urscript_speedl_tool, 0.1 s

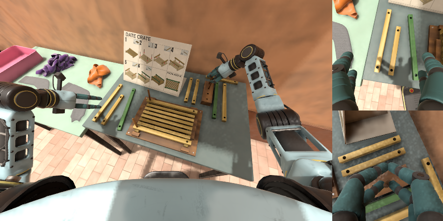R 266 470 531, -43 84 32, 60 0 80, 0, tips 19 -5 131, 19 7 131, -19 9 131, -19 -13 131. L -360 406 309, 8 82 57, 99 0 -15, 112, tips 19 66 131, 19 -66 131, -19 -66 131, -19 66 131. Base. Head 0 57. Camera 1391, 0 84 54, 100 0 0

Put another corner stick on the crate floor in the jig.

speedl(in_tool([0.000, 0.000, 0.000, 0.00, 0.00, 0.00]), a=5) # right
rq_move(255) # right
set_thumb([0.000, 0.000, 0.000]) # right
set_index([0.000, 0.000, 0.000]) # right
set_middle([0.000, 0.000, 0.000]) # right
set_ring([0.000, 0.000, 0.000]) # right
speedl(in_tool([0.000, 0.000, 0.000, 0.00, 0.00, 0.00]), a=5) # left
rq_move(0) # left
set_thumb([0.000, 0.000, 0.000]) # left
set_index([0.000, 0.000, 0.000]) # left
set_middle([0.000, 0.000, 0.000]) # left
set_ring([0.000, 0.000, 0.000]) # left
set_base([0.000, 0.000, 0.00])
set_head([0.00, 0.00])
